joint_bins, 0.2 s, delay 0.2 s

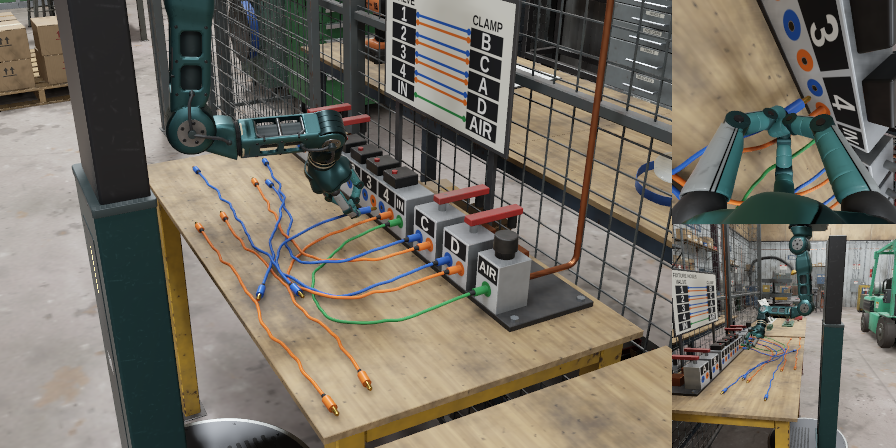R joints 11 -14 103 35 -90 34, 383 28 883, 54 5 -84, 49 -83 27, 4, tips 0 -7 151, -10 -6 133, -10 6 152. Torso joints 837. Base. Camera -299 -1374 1605, 37 82 -44, 91 -42 -2

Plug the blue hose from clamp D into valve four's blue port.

128 128 128 128 128 128 8 128 128 128 128 128 128 128 128 128 128 128 128 128
